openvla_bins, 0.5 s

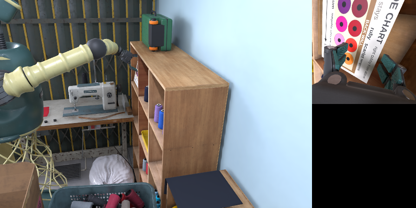R -125 -303 1971, 79 44 42, 56 -80 -22, 90. Base. Camera 1108, 2 -91 -42

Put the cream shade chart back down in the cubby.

134 141 137 123 119 145 204 128 128 128
